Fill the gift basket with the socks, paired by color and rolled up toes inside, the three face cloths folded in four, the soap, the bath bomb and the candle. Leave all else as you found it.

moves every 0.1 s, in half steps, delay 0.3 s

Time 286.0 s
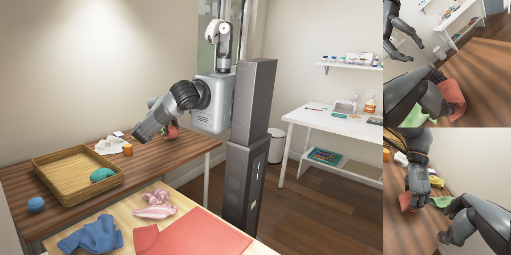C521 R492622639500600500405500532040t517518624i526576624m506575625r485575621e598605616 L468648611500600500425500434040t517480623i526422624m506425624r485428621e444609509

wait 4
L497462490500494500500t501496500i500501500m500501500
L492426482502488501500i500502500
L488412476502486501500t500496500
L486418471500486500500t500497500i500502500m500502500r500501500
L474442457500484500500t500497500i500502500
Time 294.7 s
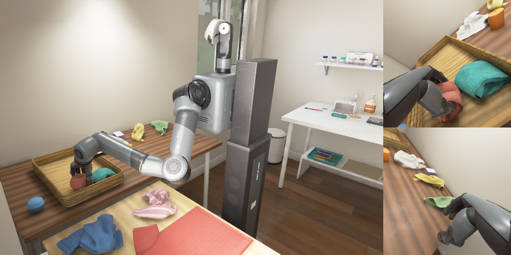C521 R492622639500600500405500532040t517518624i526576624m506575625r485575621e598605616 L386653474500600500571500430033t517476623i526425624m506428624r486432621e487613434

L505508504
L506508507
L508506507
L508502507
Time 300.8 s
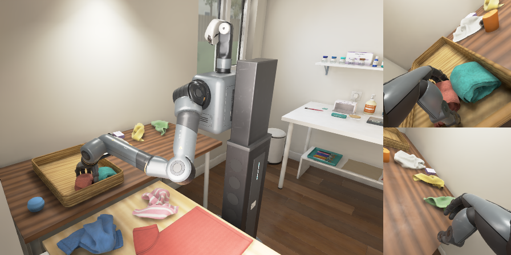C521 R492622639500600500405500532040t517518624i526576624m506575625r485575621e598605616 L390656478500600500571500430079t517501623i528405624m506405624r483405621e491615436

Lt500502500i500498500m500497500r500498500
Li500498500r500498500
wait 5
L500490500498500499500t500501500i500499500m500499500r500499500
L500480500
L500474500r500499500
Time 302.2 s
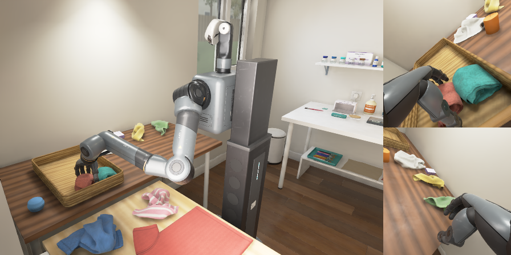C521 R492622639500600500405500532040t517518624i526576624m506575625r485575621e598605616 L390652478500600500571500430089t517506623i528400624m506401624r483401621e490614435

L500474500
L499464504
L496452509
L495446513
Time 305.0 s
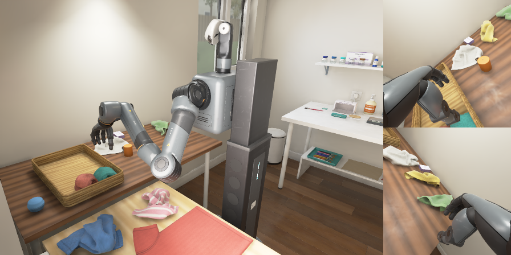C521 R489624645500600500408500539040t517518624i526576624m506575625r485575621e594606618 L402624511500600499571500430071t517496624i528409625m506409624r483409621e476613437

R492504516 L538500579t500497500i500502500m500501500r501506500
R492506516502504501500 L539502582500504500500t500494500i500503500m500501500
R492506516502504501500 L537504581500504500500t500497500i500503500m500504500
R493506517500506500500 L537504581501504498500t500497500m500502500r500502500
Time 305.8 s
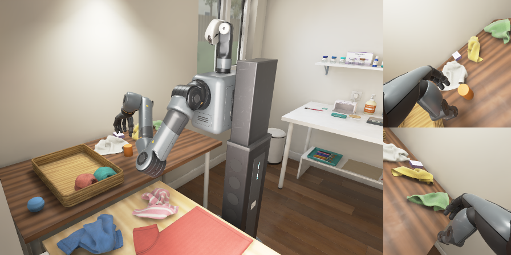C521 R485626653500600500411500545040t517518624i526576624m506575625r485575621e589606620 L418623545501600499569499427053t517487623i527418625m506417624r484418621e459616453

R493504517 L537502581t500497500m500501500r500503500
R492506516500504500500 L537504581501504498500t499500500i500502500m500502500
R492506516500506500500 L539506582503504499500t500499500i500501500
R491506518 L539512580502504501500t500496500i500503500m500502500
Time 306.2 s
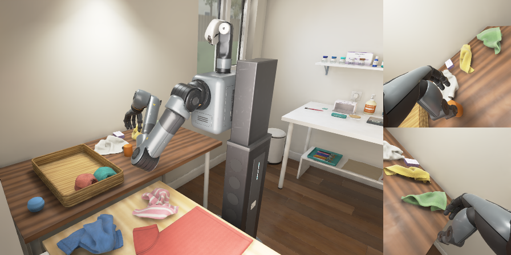C521 R483627657500600500412500548040t517518624i526576624m506575625r485575621e587606621 L426623563500600499566499425048t517484624i526421625m506420624r485421621e452618468

R491504518500504500500 L542518579500506500500t500499500i500502500m500503500r500501500
R490504520500506500500 L545522582500506500500t500497500i500502500m500501500
R492506520502506501500 L545522582503506499500t500501500m500502500r500502500
R492506520502506501500 L544522580503506499500t500498500i500502500m500501500
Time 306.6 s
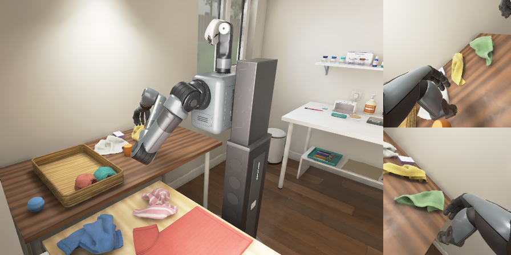C521 R481628660500600500414500551040t517518624i526576624m506575625r485575621e584606622 L435626581500600500564499423044t517482624i526423625m506421624r485422621e450619484

R490506520500506500500 L544522580500506500500t500496500i500503500
R490506520500506500500 L544522580500506500500t500499500i500501500
R491506518 L541522576502506501500t500501500m500502500
R496504511500502500500 L527514547
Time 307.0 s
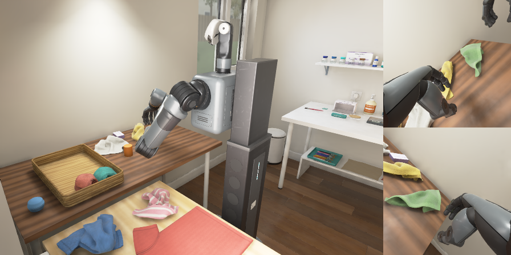C521 R480629664500600500416500554040t517518624i526576624m506575625r485575621e582606623 L443630596501600500561499421042t517482624i526424625m506423624r485424621e451619495

R499500502500502500500 L509504514
hold
hold
hold
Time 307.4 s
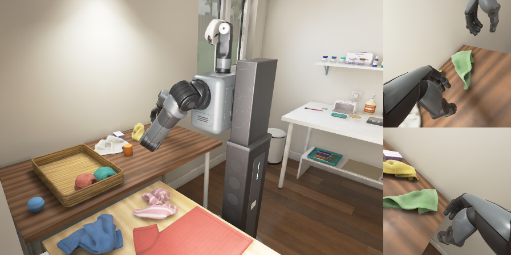C521 R478631668500600500418500557040t517518624i526576624m506575625r485575621e579606623 L452634611500600499558500419039t517481624i526425625m506424624r485424621e454618507

hold
L500504506500486500500r500501500
R500500500 L499508513501472498500
L502508516500466500500t500496500i500503500m500501500e507492531
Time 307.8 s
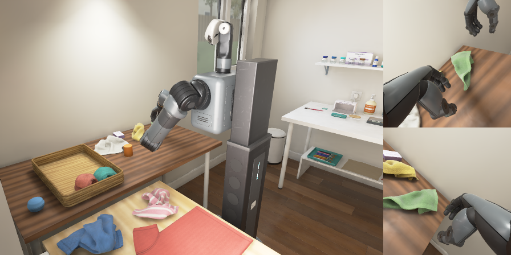C521 R478631668500600500418500557040t517518624i526576624m506575625r485575621e579606623 L452634611500600500558500419039t517481624i526425625m506425624r485424621e454618507

L502510516500466500500t500499500i500501500r500501500e495482530
L502510516500466500500t500496500i500502500e492480531
L500510515500466500500t499500500m500501500r500502500e493480534
L500510515500466500500t499500500m500501500e495478535
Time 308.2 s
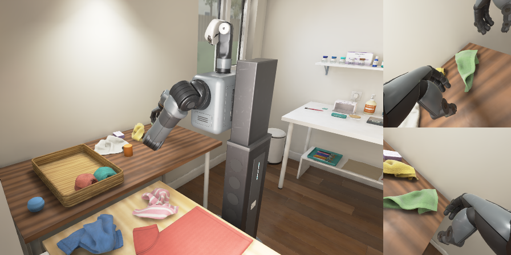C521 R478631668500600500418500557040t517518624i526576624m506575625r485575621e579606623 L452636614500600500573500432037t517480624i526427625m506425624r485425621e455616513

L500510517500466500500t500501500m500502500e501478537
L500510517500466500500e511484537
L500510515500466500500t500499500r500501500
L502510516500466500500t500499500
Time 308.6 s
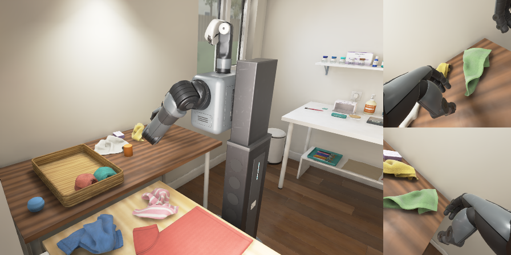C521 R478631668500600500418500557040t517518624i526576624m506575625r485575621e579606623 L452638617500600500587500450035t516479624i526428625m506426624r485427621e454613518

L502510516500466500500
L500512515500466500500t501496499i500503499m500501500r500501500
L500512515500466500500t500499500i500502500e519478538
L500510515500466500500t500497500e512470539
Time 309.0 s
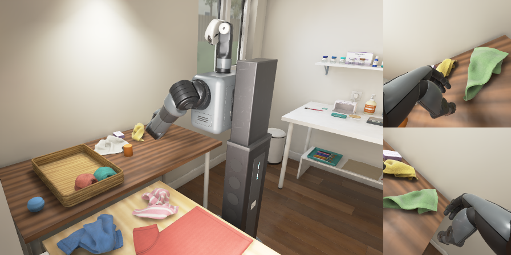C521 R478631668500600500418500557040t517518624i526576624m506575625r485575621e579606623 L452640621500600500597500477034t517479624i526428625m506428624r485428621e461610529

L500508517500466500500t500500501m500501500r500501500e512466541
L502510516500466500500t500497500i500501500e514466540
L501510513500468500500t500501500e516466536
L501506509500480500500t500501500e512478524
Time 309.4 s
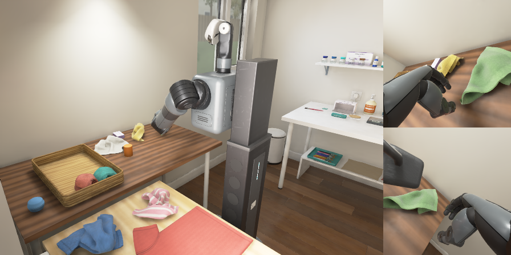C521 R478631668500600500418500557040t517518624i526576624m506575625r485575621e579606623 L452643624500600500600500500031t517477623i526430625m506429624r485429621e464606535

hold
hold
hold
hold
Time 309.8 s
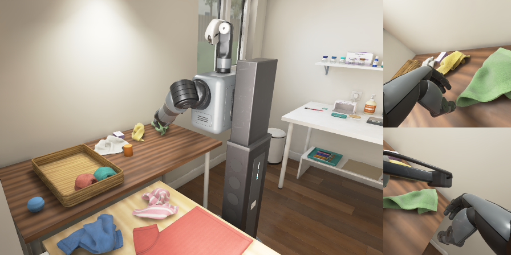C521 R478631668500600500418500557040t517518624i526576624m506575625r485575621e579606623 L452645627500600500598500521030t517476624i526430625m506430624r485429621e467599542

L501514503i500499500e497496501
L500530504t500501500m500499500r500499500e495492502
L500536504e494490504
L500534504e496490505
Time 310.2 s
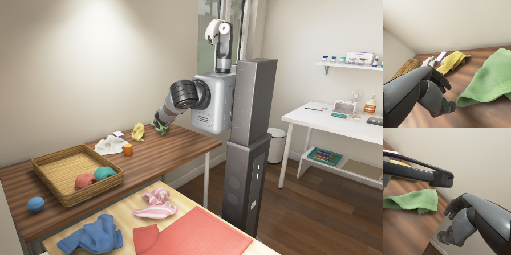C521 R478631668500600500418500557040t517518624i526576624m506575625r485575621e579606623 L452645627500600500598500521030t517476624i526430625m506430624r485429621e467599542

L499526502e497494503
L500518500m500501500r500501500e496496500
L500514500e496494500
L499512502t500499500m500499500e497494501
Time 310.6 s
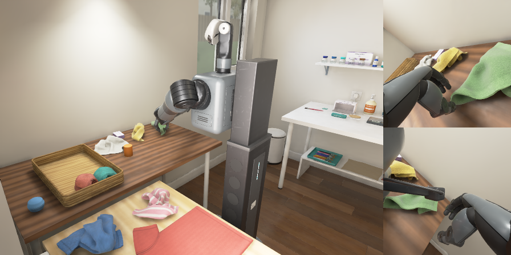C521 R478631668500600500418500557040t517518624i526576624m506575625r485575621e579606623 L452652628500600500598500521032t517477624i526430625m506429624r485429621e466597543

L500512500m500501500e497496501
L500512500e497496501
hold
L500502500
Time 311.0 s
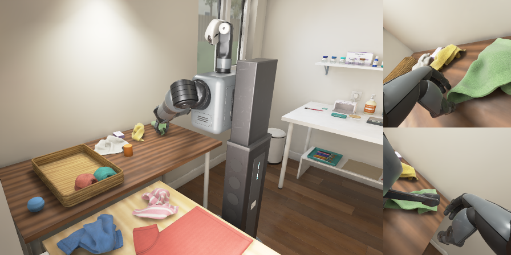C521 R478631668500600500418500557040t517518624i526576624m506575625r485575621e579606623 L452656628500600500598500521031t517477624i526430625m506429624r485429621e465596544

hold
hold
Lt500498500i500503500m500502500r500502500
Lt500495499i500502500m500501500
Lt500498500m500501500
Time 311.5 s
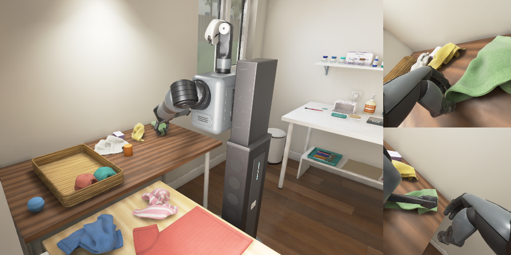C521 R478631668500600500418500557040t517518624i526576624m506575625r485575621e579606623 L452657628500600500598500521030t517476624i526430625m506430624r485430621e465596544

Lt500495499i500502499m500501500r500505500
Lt500499500i500503500m500502500r500503500
Lt500499500i500501500m500501500r500505500
Lt501494499i500504500m500502500
Lt501500500i500501500m500500501r500501500
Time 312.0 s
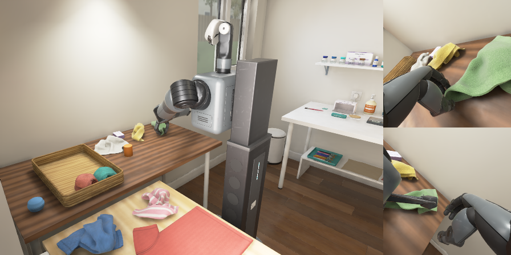C521 R478631668500600500418500557040t517518624i526576624m506575625r485575621e579606623 L452657628500600500598500521022t517472623i525433624m506432624r486434621e465596544

Lt500495499i500503499m500502500r500502500
Lt501490497i500506498m500504499r500503500
Lt501484495i499509498m500505498
Lm500504498
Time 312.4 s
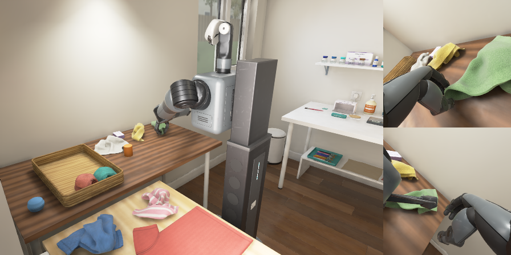C521 R478631668500600500418500557040t517518624i526576624m506575625r485575621e579606623 L452657628500600500598500521018t518469623i525436624m506433625r486437621e465596544

Li500505499m500503499r500502500
Lt501494499m500503500
Li500505498r500502500
Lt501494498i500506498m500502500r500502500
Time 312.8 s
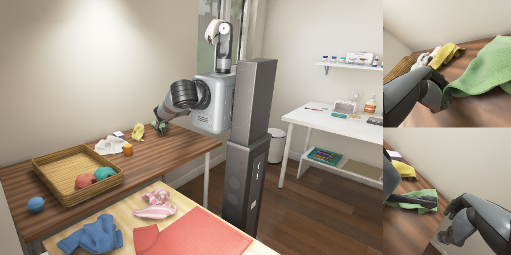C521 R478631668500600500418500557040t517518624i526576624m506575625r485575621e579606623 L452657628500600500598500521001t518458620i525441623m506439623r486440621e465596544

Lt500493498i499507498m500502500r500502500
Lr500502500
Li499508498m500502500
Lt501492497m500503499r500502500
Li499509497
hold
Lr500501500
L498498499500504500500
L498488495500514500500e469496486
L496480488500524500500i499509497e446492474
L496476483500528500500t501491497e442494468
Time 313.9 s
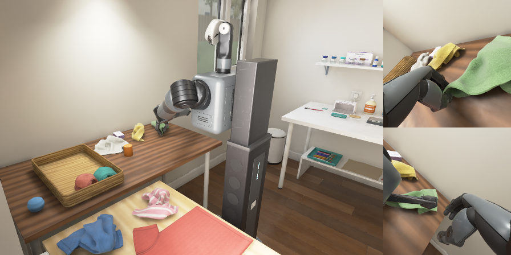C521 R478631668500600500418500557040t517518624i526576624m506575625r485575621e579606623 L452657628500600500598500521000t518457621i525441624m506442623r487445621e465596544

L497476481500528500500
L498476482500528500500
L498478482500530500500i499510497m500503499r500501500
L495484479500530500500
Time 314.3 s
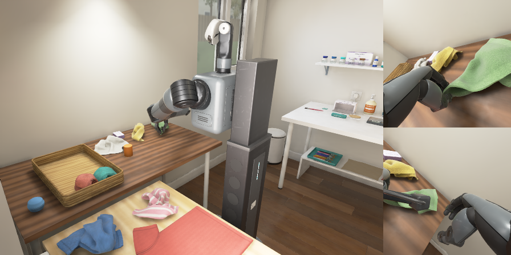C521 R478631668500600500418500557040t517518624i526576624m506575625r485575621e579606623 L452653626500600500600500506000t518457621i525441624m506443623r487445621e456595539

L494490476500530500500
L495492474500530500500t501490496
L496492473500530500500
L496492473500530500500
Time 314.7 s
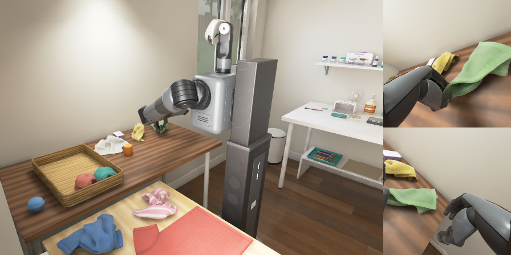C521 R478631668500600500418500557040t517518624i526576624m506575625r485575621e579606623 L451649622500600500599500484000t518457621i525441624m506443623r487446621e446595531

L496494473498530499500
L496494473498530499500
L496492473500530500500
L496492473500530500500
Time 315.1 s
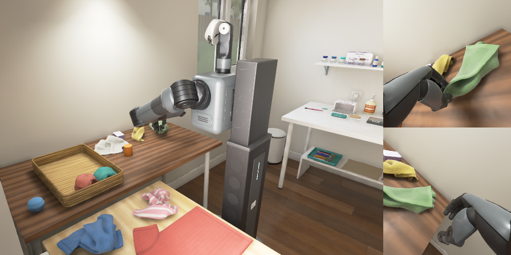C521 R478631668500600500418500557040t517518624i526576624m506575625r485575621e579606623 L450647615500600500591500460000t518457621i525441624m506444623r487446621e437594520

L495494474500528500500
L498496484500518500500
hold
Li499510497
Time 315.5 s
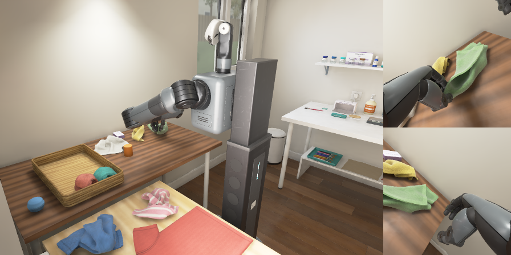C521 R478631668500600500418500557040t517518624i526576624m506575625r485575621e579606623 L449646610500600500582500442000t519457621i525441624m506444623r487446621e432592512

hold
Lr500501500
Lt500489496m500502500
Li499510496
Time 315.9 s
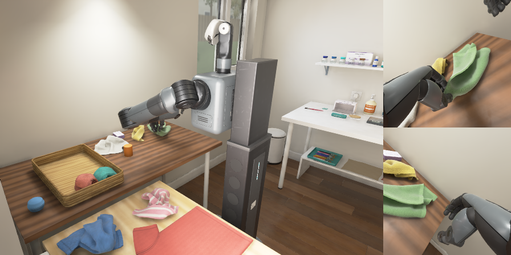C521 R478631668500600500418500557040t517518624i526576624m506575625r485575621e579606623 L449645608500600500577500436000t519457621i525441624m506444623r487446621e430592509

Li499511496
R496500499501496503500 Lm500503499r500501500
R485504490503486510500
R476510484504478517500t500499500m500501500
R472512483503474519500
R474510485504474517500r500501500 Lt500488495
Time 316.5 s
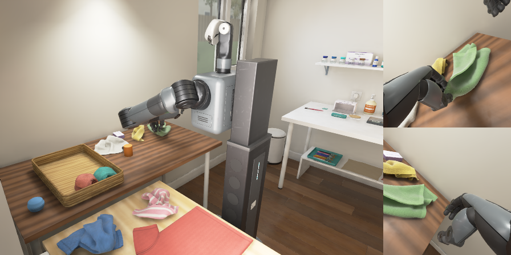C521 R477631668498600500417498555040t517518624i526576624m506575625r485575621e579606623 L449645608500600500577500436000t519457622i525441625m506444623r487447621e430592509

R474510485506474517500
R472512483505474519500i500501500
R472510483503474519500
R472510483503474519500t500499500m500501500
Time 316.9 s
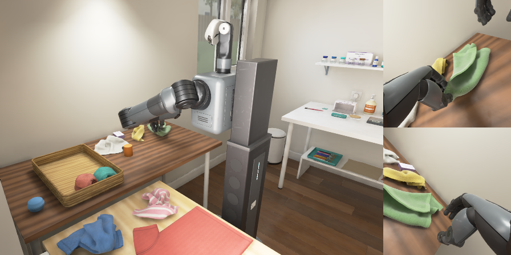C521 R470633664484599503408484536041t517518624i526576624m506576625r485576621e581609621 L449645608500600500577500436000t519457622i525441625m506445623r487448621e430592509

R472510483503474519500
R472512483504474517500r500501500
R472512485504472517500
R472512485503472519500t500499500i500501500
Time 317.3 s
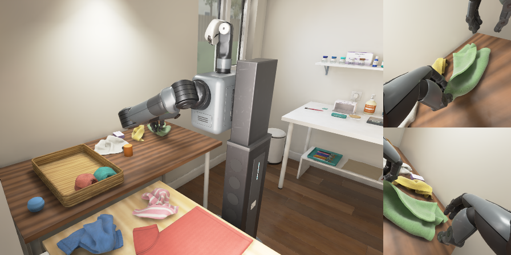C521 R464636661472596501406472519042t517517624i526576624m506576625r485576621e581609620 L449645608500600500577500436000t519457622i525441625m506445623r487448621e430592509

R474512485503474519500
R477512487505480515500t501500500i500500501
R488518493503488510500t500501500i500499500
R496524499500496506500m500499500r500499500
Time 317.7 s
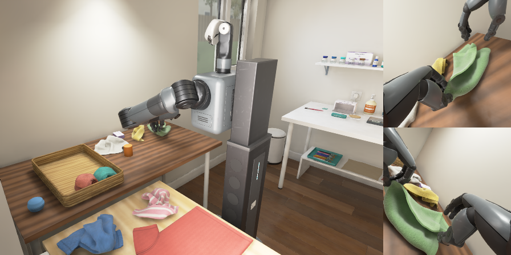C521 R457638656458591496409458496044t517517624i526577624m506577625r485577621e578609622 L449645608500600500577500436000t519457622i525441625m506445623r487448621e430592509

R500526500
R500528500501500503500t500502500i500499500r500498500
R498528499501500503500t500506500i500497500m500499500r500499500
R498528499499502504500t500501500i500500501r500499500
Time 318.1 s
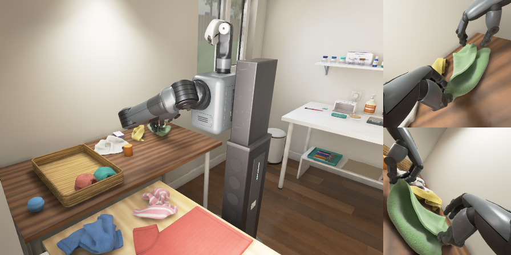C521 R455642656454589495412454491042t517517624i526576625m506576625r485577621e576610621 L449645608500600500577500436000t519457622i525441625m506445623r487448621e430592509

R500526500i500499500m500499500
R500522500499500502500
R501510498
R500502500
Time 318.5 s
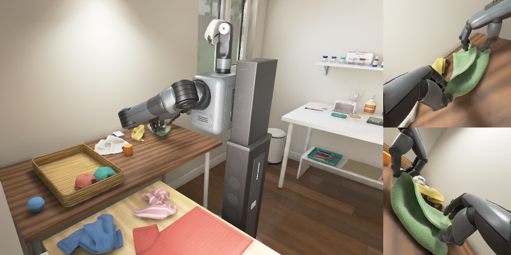C521 R455648656452588495413452492038t517520624i526575625m506575625r485575621e575612619 L449645608500600500577500436000t519457622i525441625m506445623r487448621e430592509

R500500500
hold
R500500500501500503500t500501500r500496500
R500502500500500506500t501506499i500497499m500498499r501494500
R498504499499500508500t500504500i500496500m500496500r500497500
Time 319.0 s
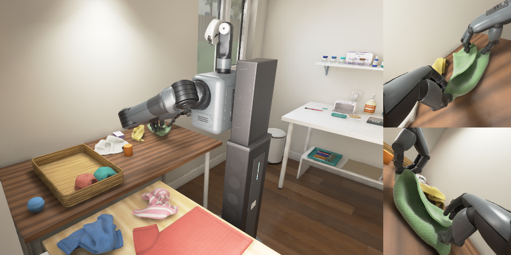C521 R455651655451587495413451492039t517519624i526574625m506575625r485575621e575613618 L449645608500600500577500436000t519457622i525441625m506445623r487448621e430592509

R496504499499500508500t500504500i500498500m500499500r500496500
R496504499501500509500t500499501i500501501r500499500
R498504499500500511500t500502500i500497500m500496500r500498500
R498504499498500510500t500504499i500498500m500498500r500497500
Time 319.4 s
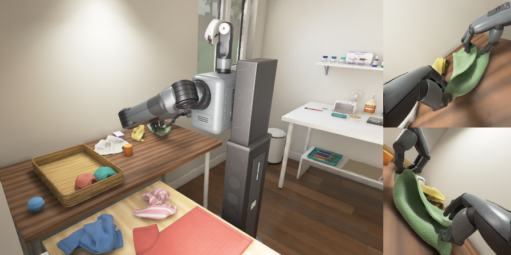C521 R454651655447585495416447492032t517523623i526571624m506572624r485570621e575615616 L449645608500600500577500436000t519457622i525441625m506445623r487448621e430592509

R498504499499500508500t500502500i500499500m500499500r500499500
R497502501499500508500t500504500i500495500m500496500r500495500
R498502499500500506500
R498502499500500504500t500504500i500495500m500495500r500495500
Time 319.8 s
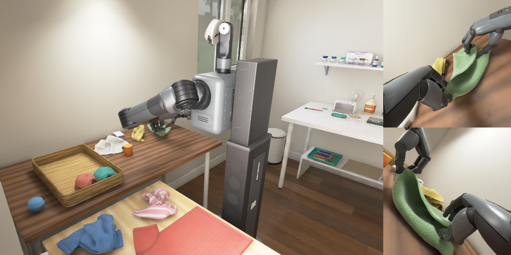C521 R453652655441581494420441492028t517525623i526569625m506570624r486568621e574616614 L449645608500600500577500436000t519457622i525441625m506445623r487448621e430592509

R498500499t500504500i500495500m500495500r500496500
R498502499499500502500t500504500i500495500m500495500r500495500
R498502499499500504500t500504500i500495500m500495500
R498502499500500504500t500504500i500495500m500495500r500495500
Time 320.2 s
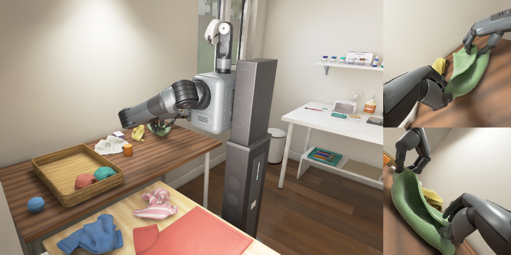C521 R453652655438578494422438492019t517529623i525564625m506565624r486562621e573618613 L449645608500600500577500436000t519457622i525441625m506445623r487448621e430592509

Rt500504500i500495500m500495500r500495500
R500500500499500502500t500504500i499495500m500495500r500495500
R500500500499500502500t500504500i499494500m500495500r500495500
Rt500504500i499494500m500495500r500495500
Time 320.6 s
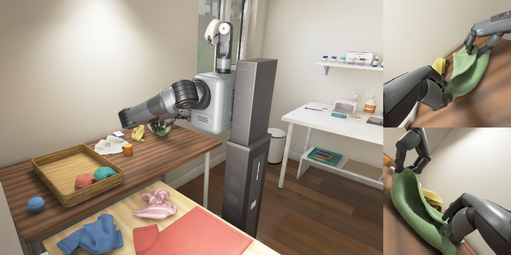C521 R452653655436577494424436492009t517533624i525558625m506560625r486557621e572618612 L449645608500600500577500436000t519457622i525441625m506445623r487448621e430592509

Rt500505500i499493499m500495500r500495500
Rt500506500m500494500r500495500
Rt500503499m500494499
Rt501510497i499492497m500497498
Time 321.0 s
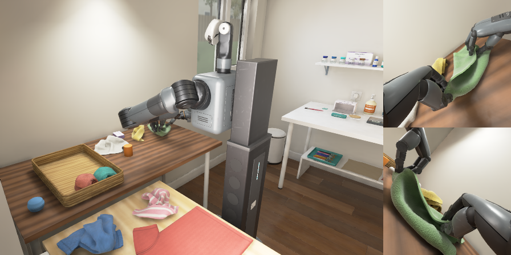C521 R452653655436576494424435492002t517536624i524554626m506554625r487551621e572619611 L449645608500600500577500436000t519457622i525441625m506445623r487448621e430592509

Rt502518494i499488496m500495497
Rt503525491i499485494m500493496
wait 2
R506484491499510491500 L495488491501500503500
R512470481498520482500 L490478483505500504500
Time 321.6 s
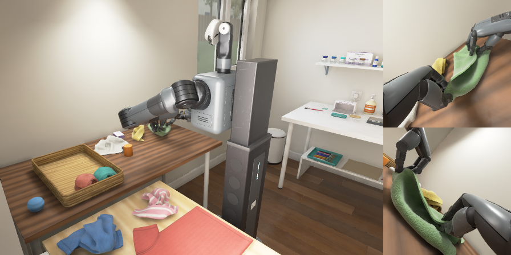C521 R452653655436576494424435492000t516536625i524552625m506552625r487547621e572619611 L449645608500600500577500436000t519457622i525441625m506445623r487448621e430592509

R515460472499522480500 L492472477507500505500
R512458468500522483500 L492472477504498506500
R510458469500522483500 L489474479504498506500
R511462472498524482500 L488476480504500506500
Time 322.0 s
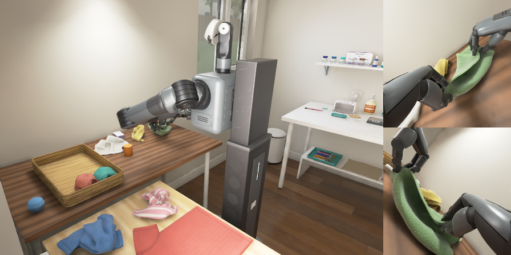C521 R455648652444583500417444501000t516536625i524552625m506552625r487547621e580616613 L447642606497600503577504436000t519457622i525441625m506445623r487448621e429591505

R514464471497526481500 L488476480
R517470468494526483500 L488476480502502501500
R518472466492526482500 L487478480500504500500
R517474464492526482500 L486480481
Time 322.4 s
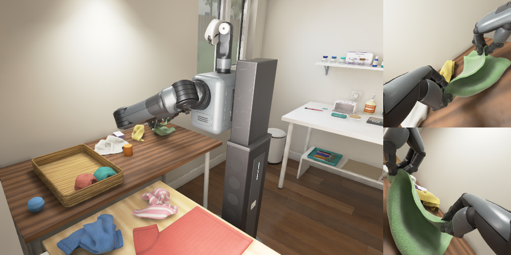C521 R458640646455589508412455517000t516536625i524551625m506552625r487547621e581622604 L445636601493600506577509437000t519457621i525441625m506444623r487448621e427589501

R515472463494524483500 L488480482500504500500e489480479
R517472462493524484500 L488478480500504500500
R517472462491524484500 L487478480500504500500
R517472462492526482500 L487478480500504500500
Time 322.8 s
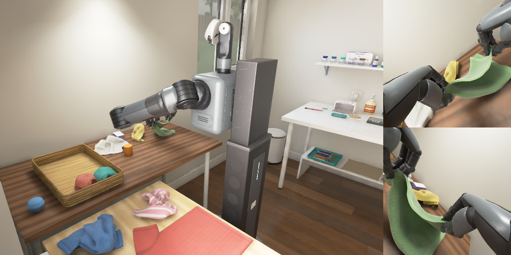C521 R462634638469594510413467536000t516535625i524551625m506552625r487547621e577627596 L442632597494600506575509435000t519457621i525441625m506444623r487448621e425585495

R515472463492526482500 L486480481498504499500
R515472463492524482500 L486478481500504500500
R515474463492524482500 L488478480500504500500
R514474465493522484500 L488480482500504500500
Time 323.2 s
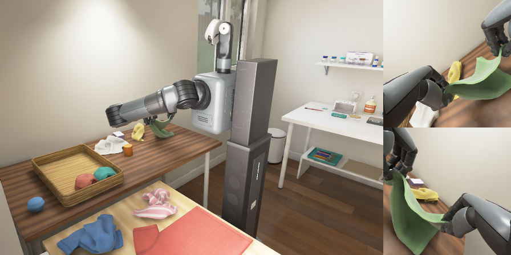C521 R466628631480598509417478552000t515535625i524551625m506552625r487547621e573629593 L439627593494600506573509433000t519457621i525441625m506445623r487448621e423583491

R509484478495512490500 L494488489
R503494493498504495500 L497496497
hold
hold
